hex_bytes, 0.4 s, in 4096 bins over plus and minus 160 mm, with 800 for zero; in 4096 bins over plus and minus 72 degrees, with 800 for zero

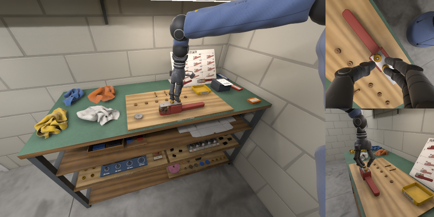R 84 391 638, 0 100 1, -43 1 -90, 21, tips 0 -22 176, 15 22 178, -15 21 178. Camera 510, 0 60 80, 100 0 0

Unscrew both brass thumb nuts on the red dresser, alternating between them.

86D7B48028007FECB0DC7800800800800800800800800800
